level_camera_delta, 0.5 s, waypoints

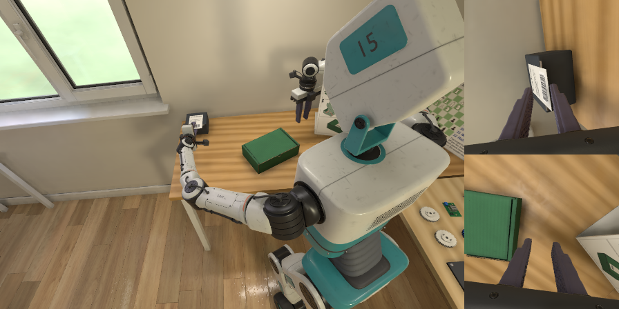R 267 736 878, 0 100 0, 88 0 48, 35. L -277 797 939, -3 35 93, 2 93 -35, 30. Base. Camera 1648, -7 74 67, 100 9 0

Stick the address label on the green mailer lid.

R500500500500500500500 L500502508502499500470 B500500500
